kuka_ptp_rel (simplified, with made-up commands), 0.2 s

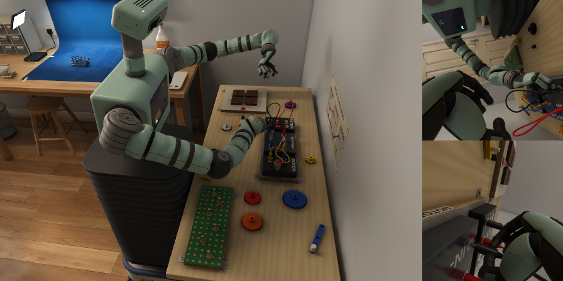R joints 69 6 -75 71 34 -28 -17, 504 225 73, 75 27 -61, -31 95 5, 1, tips 13 28 90, 16 47 92, 6 38 53. L joints 34 70 -9 77 -82 114 7, 481 364 251, 54 -58 -61, 66 74 -13, 14, tips 14 -21 90, 14 -58 92, 5 -37 62. Torso joints 257. Base. Camera 460 -849 907, -17 75 -64, 98 17 -6

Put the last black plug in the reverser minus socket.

R: PTP_REL {A1 -0.35, A2 0.14, A3 0.09, A4 0.39, A5 -0.32, A6 -0.21, A7 0.12}
R: GRIP(0.0)
L: PTP_REL {A1 0.08, A2 -0.03, A3 -0.07, A4 -0.10, A5 -0.04, A6 0.05, A7 -0.05}
L: GRIP(14.3)
